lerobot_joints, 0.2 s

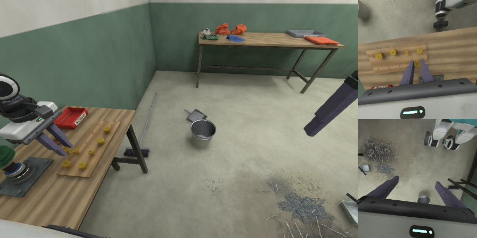R joints 133 59 -109 105 -64 102 -134, 400 -300 325, 0 0 -100, 0 100 0, 128. L joints 85 96 -86 115 90 -89 115, 327 476 135, 1 0 -100, -99 -11 -1, 22. Torso joints 372. Base. Camera 150 17 545, 70 15 -70, 21 -98 0
{"right_j1.pos": 132.9, "right_j2.pos": 58.9, "right_j3.pos": -108.7, "right_j4.pos": 105.5, "right_j5.pos": -64.2, "right_j6.pos": 102.1, "right_j7.pos": -134.2, "right_grip.pos": 100, "left_j1.pos": 85.5, "left_j2.pos": 96.5, "left_j3.pos": -86.4, "left_j4.pos": 114.9, "left_j5.pos": 90.0, "left_j6.pos": -88.7, "left_j7.pos": 114.8, "left_grip.pos": 17, "t1.pos": 372.3, "forward.pos": 0.0, "left.pos": 0.0, "turn_left.pos": 0.0}

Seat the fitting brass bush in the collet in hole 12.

{"right_j1.pos": 132.5, "right_j2.pos": 59.0, "right_j3.pos": -108.5, "right_j4.pos": 105.8, "right_j5.pos": -64.5, "right_j6.pos": 102.0, "right_j7.pos": -134.0, "right_grip.pos": 100, "left_j1.pos": 86.2, "left_j2.pos": 106.0, "left_j3.pos": -88.1, "left_j4.pos": 118.8, "left_j5.pos": 90.2, "left_j6.pos": -88.1, "left_j7.pos": 109.2, "left_grip.pos": 0, "t1.pos": 374.3, "forward.pos": -0.1, "left.pos": 0.0, "turn_left.pos": 0.0}
